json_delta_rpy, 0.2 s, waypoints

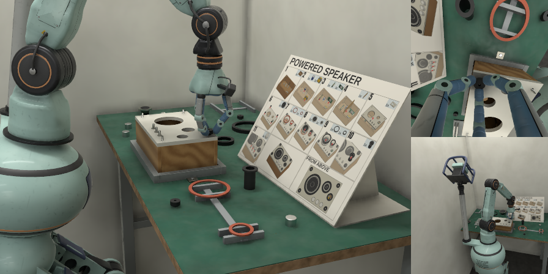R 321 -161 111, 0 1 -100, -95 33 0, 17, tips 0 -16 146, 14 8 146, -15 8 146. Base. Camera -87 -1248 481, 33 89 -32, 94 -34 0

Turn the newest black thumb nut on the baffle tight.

{"arm": {"position": {"x": 0.0, "y": 0.0, "z": 2.0}, "rotation": {"roll": 0.0, "pitch": 0.0, "yaw": 12.0}, "grip": 0.11, "thumb": {"thumb_x": 0.0, "thumb_y": -1.0, "thumb_z": 0.0}, "index": {"index_x": 1.0, "index_y": 1.0, "index_z": 0.0}, "middle": {"middle_x": -1.0, "middle_y": 1.0, "middle_z": 0.0}}, "base": {"forward": -0.1, "left": 0.0, "turn_left": 0.0}}
